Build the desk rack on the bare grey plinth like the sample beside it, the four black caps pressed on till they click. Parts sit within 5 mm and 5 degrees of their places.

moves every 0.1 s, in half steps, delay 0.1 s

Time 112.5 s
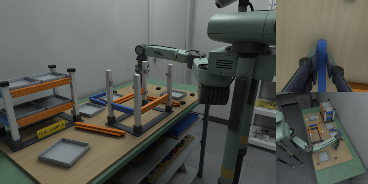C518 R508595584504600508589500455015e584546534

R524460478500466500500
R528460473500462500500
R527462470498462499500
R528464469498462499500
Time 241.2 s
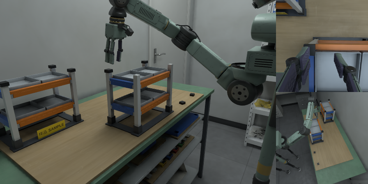C518 R476533475487599509559500581051e556515499

R589496575500496497500e584500571
R591502576500496497500e587510568
R591506576500496497500e588514563
R594510578500496497500e590520560
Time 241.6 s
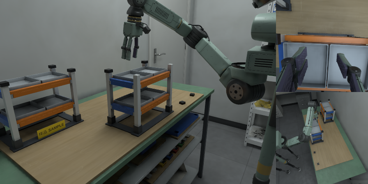C518 R494532490487599509556501583058e573514514

R592512577500496497500e589524555
R594516578498496496500e590530550
R592520577498496496500e590534543
R593526575498496496500e591538539
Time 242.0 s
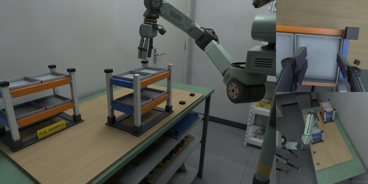C518 R512535506487599508554500584058e592519525

R592530574498496496500e600528527
R589534572e604518515
R587540571498498496500e602522511
R584546565498496496500e599520502
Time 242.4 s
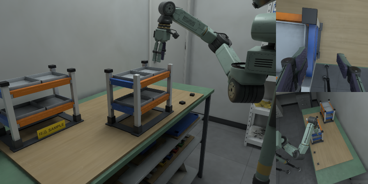C518 R531541521489599507552500585058e612525531

R581554566498496496500e593526500
R579562562498498496500e592524491
R577566561498498496500e587524488
R574570558499498494500e577528488
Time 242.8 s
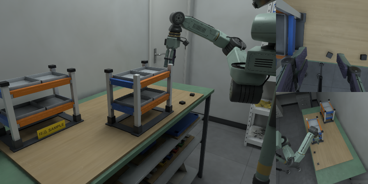C518 R548553534491599505550501586058e633531531

R572572557499498494500e574520481
R571574556496498495500e570522480
R572576557496498495500e564530481
R571574556498498496500e558518476
